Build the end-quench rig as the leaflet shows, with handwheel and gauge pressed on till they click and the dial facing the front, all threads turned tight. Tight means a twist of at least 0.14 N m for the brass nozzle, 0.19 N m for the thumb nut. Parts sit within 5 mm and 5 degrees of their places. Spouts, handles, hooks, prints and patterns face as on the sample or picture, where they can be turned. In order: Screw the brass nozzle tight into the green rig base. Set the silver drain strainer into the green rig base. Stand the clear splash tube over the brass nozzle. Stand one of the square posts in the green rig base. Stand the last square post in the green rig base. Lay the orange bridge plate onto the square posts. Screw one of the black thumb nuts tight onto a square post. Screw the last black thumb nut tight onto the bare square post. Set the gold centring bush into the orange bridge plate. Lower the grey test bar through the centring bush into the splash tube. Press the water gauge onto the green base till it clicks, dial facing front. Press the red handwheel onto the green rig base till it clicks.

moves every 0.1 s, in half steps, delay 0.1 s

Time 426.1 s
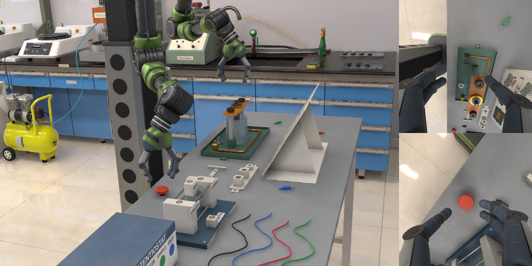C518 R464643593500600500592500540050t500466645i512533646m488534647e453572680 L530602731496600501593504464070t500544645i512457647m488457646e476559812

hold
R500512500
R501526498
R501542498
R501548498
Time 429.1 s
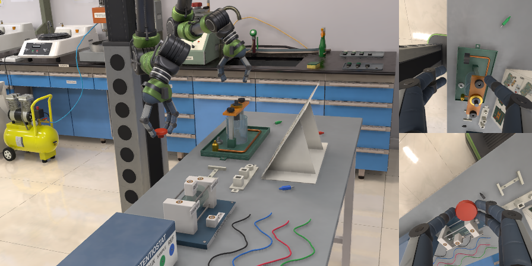C518 R467605594500600500575500566033t500475645i512525646m488525647e451571684 L530602731496600501593504464070t500544645i512457647m488457646e477559812

R583434537500468500500
R607478549502468501500
R616512558502466501500
R616530566501466498500
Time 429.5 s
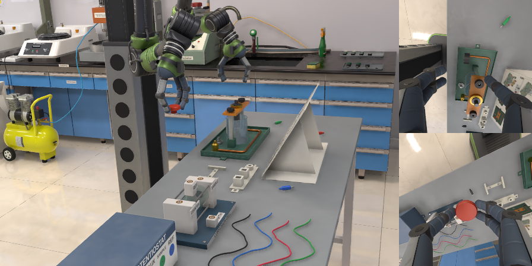C518 R479591599500600499562501579033t500475645i512525646m488525647e449571680 L530602731497600501593504464070t500544645i512457647m488457646e477559812

R611542575501466498500
R604544585501466498500
R592546596502466499500
R577548606502468499500
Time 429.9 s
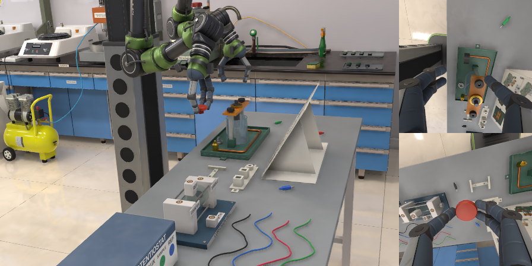C518 R499596611499600499544501590033t500475645i512525646m488525647e444571678 L530602731496600501593504464070t500544645i512457647m488457646e477559812

R561550616502468499500
R542548625501468498500
R525548633501468498500
R508546634502468499500
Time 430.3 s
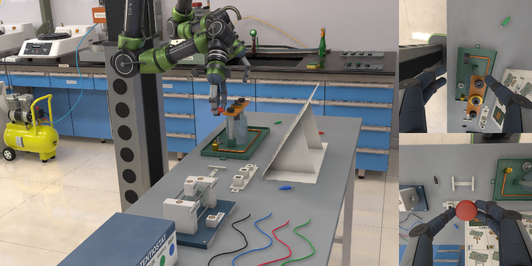C518 R510604630499600499526501596033t500475645i512525646m488525647e436570674 L530602731496600501593504464070t500544645i512457647m488457646e477559812

R495544634502468499500
R485544633502470499500
R479548632502472499500
R477564620502472499500
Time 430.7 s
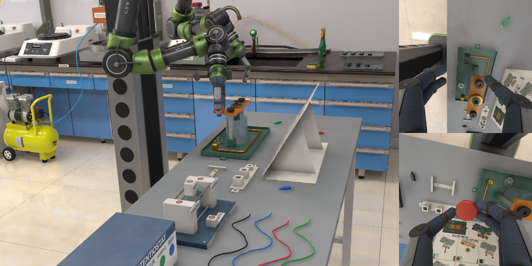C518 R511611653500600499508502600033t500475645i512525646m488525647e428568665 L530602731496600501593504464070t500544645i512457647m488457646e476559812

R478584602502474501500
R482602574502476501500
R488606547502480501500
R493592523502484501500
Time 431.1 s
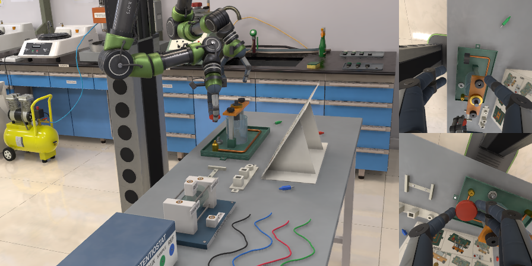C518 R508624671500600498492502600033t500475645i512525646m488525647e429567654 L530602731496600501593504464070t500544645i512457647m488457646e476559812

R495570509
R498544501
hold
R500508500
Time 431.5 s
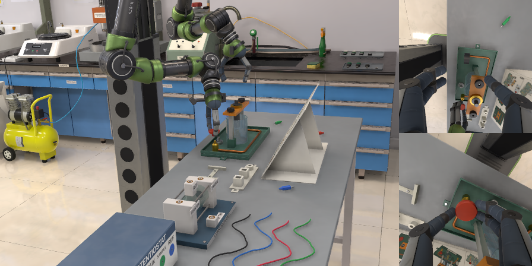C518 R507637674500600499485501599033t500475645i512525646m488525647e430567652 L530602731496600501593504464070t500544645i512457647m488457646e476559812

hold
hold
hold
R500508500502500499500
R501516498
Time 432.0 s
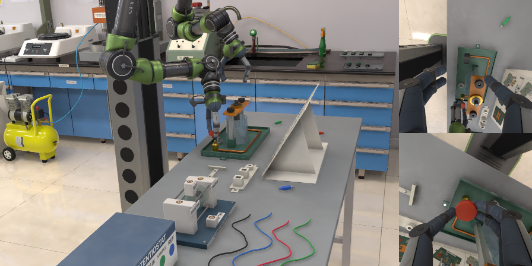C518 R507638674500600499485501599033t500475645i512525646m488525647e430567652 L530602731496600501593504464070t500544645i512457647m488457646e476559812

R501520498
R501518498
R500516500
R500516500
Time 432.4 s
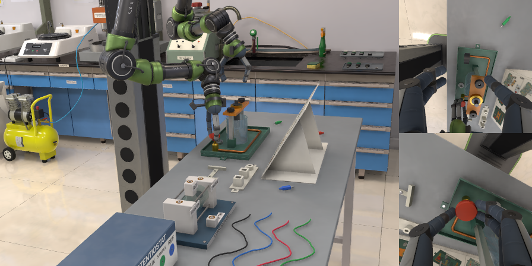C518 R508641674500600500485500599033t500475645i512525646m488525647e430567653 L530602731496600501593504464070t500544645i512457647m488457646e476559812

hold
R500506500
hold
hold
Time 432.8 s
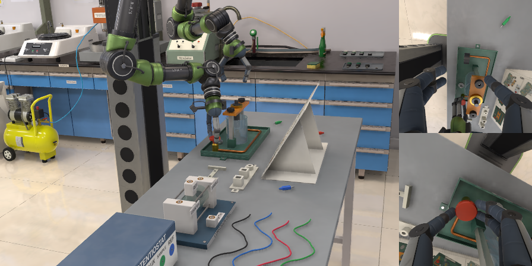C518 R508643674500600500485500599033t500475645i512525646m488525647e430568653 L530602731496600501593504464070t500544645i512457647m488457646e476559812

Rt500509497i500492498m500493498
Rt500518493i500485495m500485495
Rt500528487i500477491m500477491
R500502500t500529487i500475491m500475491
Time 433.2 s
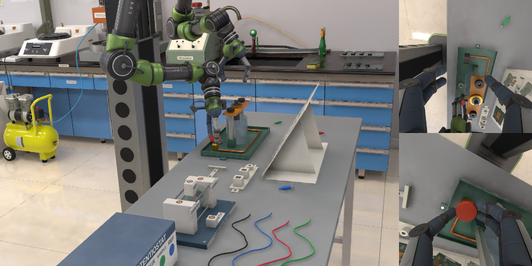C518 R508643674500600500485500599032t500476645i512525646m488524646e430568653 L530602731496600501593504464070t500544645i512457647m488457646e476559812

R500506500t500529487i500475491m500475491
R499508502
R499512502
R499514502
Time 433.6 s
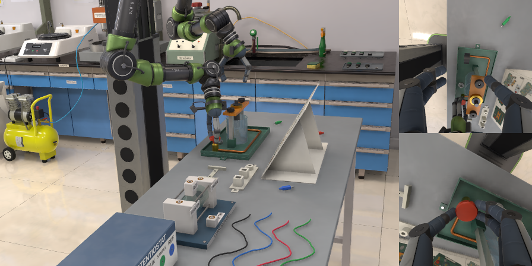C518 R508643674500600500485500599030t500477644i512524646m488524646e430568653 L530602731496600501593504464070t500544645i512457647m488457646e476559812

R500516500
R498518499
R498520499
hold
hold
